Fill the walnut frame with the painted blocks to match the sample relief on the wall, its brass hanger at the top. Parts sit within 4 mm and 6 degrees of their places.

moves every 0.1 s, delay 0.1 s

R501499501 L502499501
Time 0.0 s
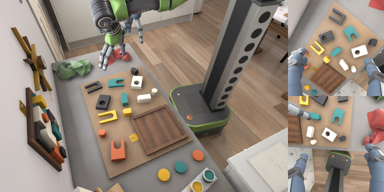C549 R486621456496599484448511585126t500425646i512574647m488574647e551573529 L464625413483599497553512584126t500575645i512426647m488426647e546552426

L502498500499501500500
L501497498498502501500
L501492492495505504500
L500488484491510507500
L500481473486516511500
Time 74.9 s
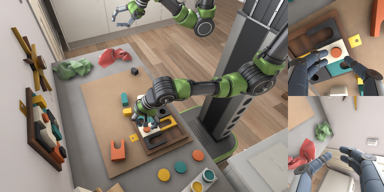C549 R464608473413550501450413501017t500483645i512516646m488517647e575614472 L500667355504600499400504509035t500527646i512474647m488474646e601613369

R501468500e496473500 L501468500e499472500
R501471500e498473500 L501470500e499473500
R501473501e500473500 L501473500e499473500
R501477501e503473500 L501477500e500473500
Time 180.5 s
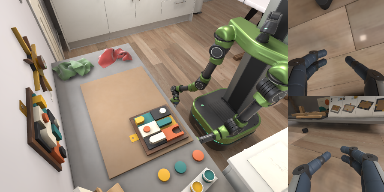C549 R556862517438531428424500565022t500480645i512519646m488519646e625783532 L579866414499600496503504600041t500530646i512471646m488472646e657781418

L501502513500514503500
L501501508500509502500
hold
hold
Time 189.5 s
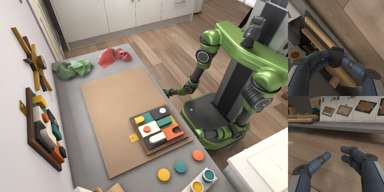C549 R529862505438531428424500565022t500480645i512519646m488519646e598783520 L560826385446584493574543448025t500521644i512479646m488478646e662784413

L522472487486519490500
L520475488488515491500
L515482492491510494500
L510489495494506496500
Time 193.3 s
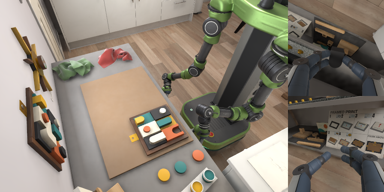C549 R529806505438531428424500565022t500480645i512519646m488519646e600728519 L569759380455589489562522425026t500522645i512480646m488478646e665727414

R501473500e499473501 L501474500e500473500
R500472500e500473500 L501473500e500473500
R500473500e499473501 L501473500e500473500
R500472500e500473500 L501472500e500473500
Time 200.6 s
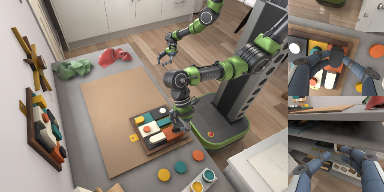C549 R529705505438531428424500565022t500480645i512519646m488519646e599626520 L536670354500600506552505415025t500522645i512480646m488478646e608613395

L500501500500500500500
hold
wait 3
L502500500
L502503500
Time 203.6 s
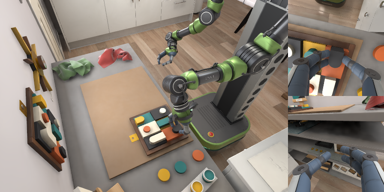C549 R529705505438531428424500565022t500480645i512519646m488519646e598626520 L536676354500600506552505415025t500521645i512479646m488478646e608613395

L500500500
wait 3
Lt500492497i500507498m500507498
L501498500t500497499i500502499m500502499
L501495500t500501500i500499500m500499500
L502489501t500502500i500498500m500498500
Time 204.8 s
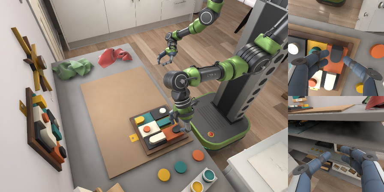C549 R529705505438531428424500565022t500480645i512519646m488519646e598626520 L537667355496600504552505415034t500526645i512475646m488474646e613616397

L536445518489500523500
L540453519487500525500
L535467516489500521500
L524480511493500515500
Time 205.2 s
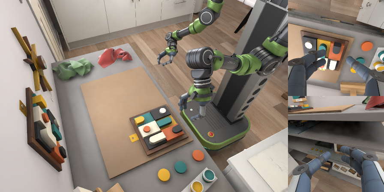C549 R529705505438531428424500565022t500480645i512519646m488519646e598626520 L546651359475596493551507414045t500532645i512469647m488470646e629623404

L513491506
hold
L502499500499500501500
L501499500
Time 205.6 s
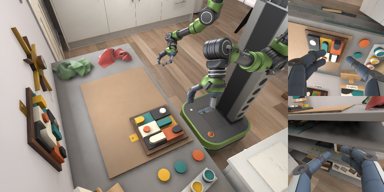C549 R529705505438531428424500565022t500480645i512519646m488519646e598626520 L551646362462592487550508414045t500532645i512469647m488470646e640626408

hold
hold
L499499499501501498500t500497500i500504500m500503500
L495500497502501495500t500498500i500502500m500502500
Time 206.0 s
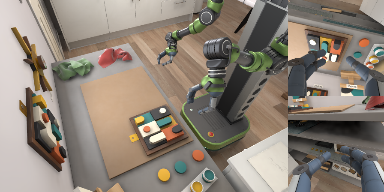C549 R529705505438531428424500565022t500480645i512519646m488519646e598626520 L551646362462592487550508414045t500532645i512469647m488470646e640626408

L484501491505503487500i500503500
L474504487508504479500t500498500i500502500m500502500
L465512483510506473500t500493499i500506499m500506499
L463523482512507470500t500499500i500501500m500501500
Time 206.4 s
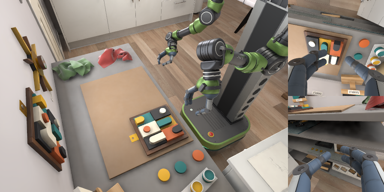C549 R529705505438531428424500565022t500480645i512519646m488519646e598626520 L546647359477597493548505412040t500529645i512472646m488472646e624621402

L470537484510506475500t500495499i500505499m500504499
L479546489508504482500t500502501i500498501m500498501
L491549494504502490500t500502501
L497545498
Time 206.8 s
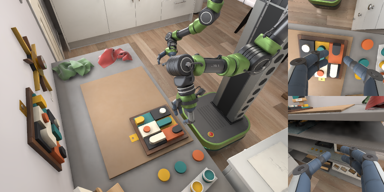C549 R529705505438531428424500565022t500480645i512519646m488519646e599626520 L536660354505600505543503410034t500526645i512475646m488474646e607613396

L501533500
L501521500i500499500
hold
L501504500500500500500
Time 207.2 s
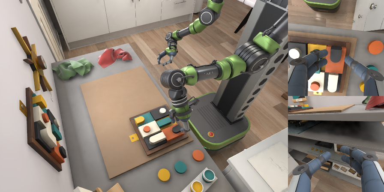C549 R529705505438531428424500565022t500480645i512519646m488519646e599626520 L536671354507600506543502410038t500528645i512473647m488473647e606612395

hold
hold
hold
L501501500
L501503500
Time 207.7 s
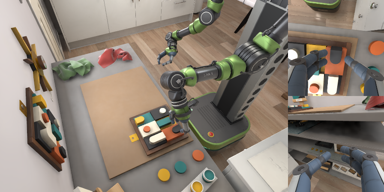C549 R529705505438531428424500565022t500480645i512519646m488519646e598626520 L536671354507600506543502410038t500528645i512473647m488473647e606612395

L501506500
L500508500
L500509500
L501509500499499500500
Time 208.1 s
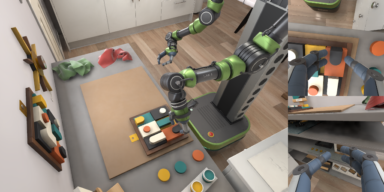C549 R529705505438531428424500565022t500480645i512519646m488519646e598626520 L536674354507600506543502410038t500528645i512473647m488473647e606612395

L501507500
L501505500
hold
hold
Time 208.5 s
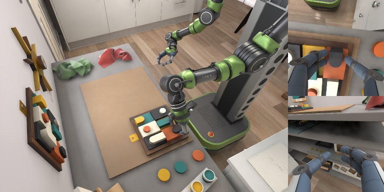C549 R529705505438531428424500565022t500480645i512519646m488519646e598626520 L536676354507600505543501410038t500528645i512473647m488473647e606612395

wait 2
Lt500495500i500506500m500505500
hold
Lt500495500i500506500m500505500
Lt500498500i500501500m500502500
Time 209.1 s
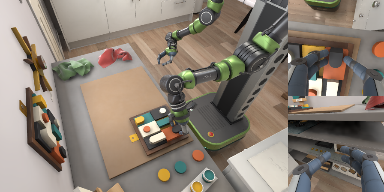C549 R529705505438531428424500565022t500480645i512519646m488519646e598626520 L536676354507600505543501410030t500524645i512477647m488477647e606612395

Lt500496499i500503499m500503499
Lt500492497i500506497m500506498
Lt500489496i500509497m500508497
Lm500508498
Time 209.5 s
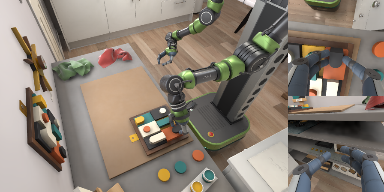C549 R529705505438531428424500565022t500480645i512519646m488519646e598626520 L536676354507600505543501410027t500522645i512479646m488478646e606612395

hold
hold
L502499500500501501500i500509498m500508498
L502498500500502503500
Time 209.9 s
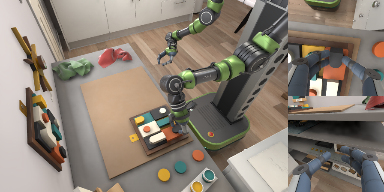C549 R529705505438531428424500565022t500480645i512519646m488519646e598626520 L536676354507600505543501410026t500522644i512479646m488478646e606612395

L503497500499502505500
L503496501497502506500
L503497501496501507500
L503498501496500507500
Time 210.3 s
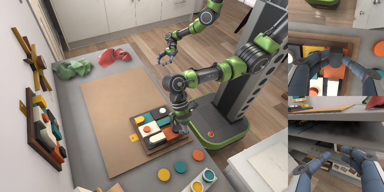C549 R529705505438531428424500565022t500480645i512519646m488519646e598626520 L536676354502600503541502409026t500522645i512479647m488478646e610615397

L502498500497500506500
hold
L501499500
L501500500500500501500
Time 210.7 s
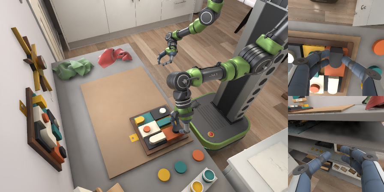C549 R529705505438531428424500565022t500480645i512519646m488519646e598626520 L536675354496600500541502409026t500522645i512479647m488478646e613617398

hold
hold
L501499500501499501500
L501500500501499502500
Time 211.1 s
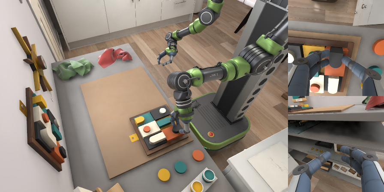C549 R529705505438531428424500565022t500480645i512519646m488519646e598626520 L536675354495600500541502409026t500522645i512479647m488478646e614617398

hold
L501501500
L501502500
hold
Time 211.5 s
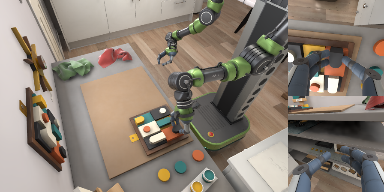C549 R529705505438531428424500565022t500480645i512519646m488519646e598626520 L536676354494600501542503409026t500522645i512479647m488478646e614617398

hold
L501500500
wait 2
L502500500499500502500
L502500500498500503500
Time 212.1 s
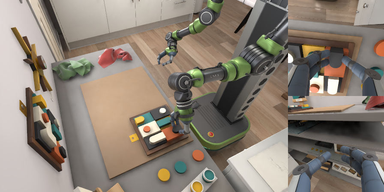C549 R529705505438531428424500565022t500480645i512519646m488519646e598626520 L536676354494600501542503409026t500522645i512479647m488478646e614617398

L502500500498500503500
L501500500499500502500
L501500500
hold
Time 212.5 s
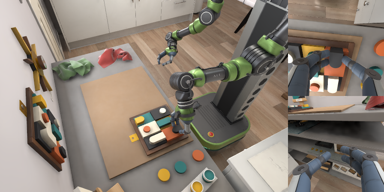C549 R529705505438531428424500565022t500480645i512519646m488519646e598626520 L536676354491600499542503409026t500522645i512479647m488478646e616618399

L501499500
hold
Lt500496499i500504499m500504499
Lt500500499i500501500m500501500
L501498500t500501500i500498500m500498500
L501496500t500502500i500497500m500497500
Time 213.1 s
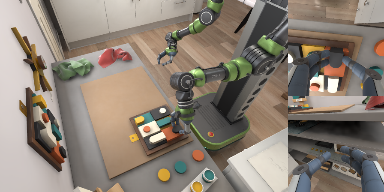C549 R529705505438531428424500565022t500480645i512519646m488519646e598626520 L536676354491600499542503409028t500523644i512478647m488477647e616618399

L502488500t500503500i500496500m500496500
L503476501500500501500t500506500i500493500m500494500
L508461503498500505500t500506501
L516448507495500511500i500496500
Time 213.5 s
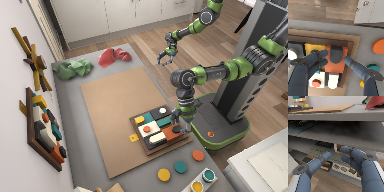C549 R529705505438531428424500565022t500480645i512519646m488519646e598626520 L537670355489599498542503409039t500528645i512472647m488472647e618619400

L527442513492500517500
L536443518489500523500t500501500
L539452519488500524500t500501500
L536466517489500522500
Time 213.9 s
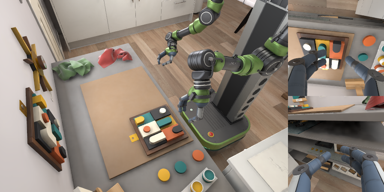C549 R529705505438531428424500565022t500480645i512519646m488519646e598626520 L546652359467594488541503409043t500530645i512470647m488471647e636625406

L526480512492500517500
L515491507
L507496503498500505500
hold
